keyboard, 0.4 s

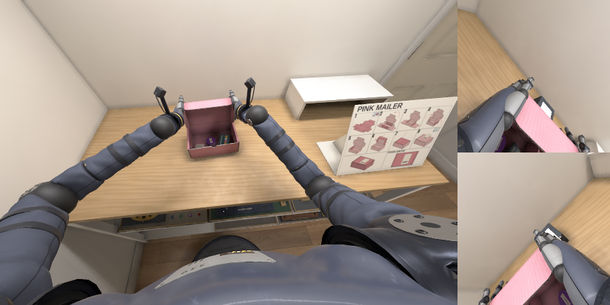R -49 413 546, -92 23 30, 37 37 85, 29, tips 55 104 74, 27 143 97, 4 153 102, -17 145 97, -40 124 84. L -126 414 532, 76 24 60, 64 -37 -67, 29, tips 55 -104 74, 26 -143 97, 5 -153 102, -17 -145 97, -40 -124 83. Base. Head -10 55. Camera 1412, 0 81 58, 100 0 0

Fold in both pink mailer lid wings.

R> d6 f14 s31 i16 j3 x1 thumb 0 1 0 little 0 -1 1 L> d6 f13 s31 i16 j3 x1 thumb -1 0 0 little 0 1 1
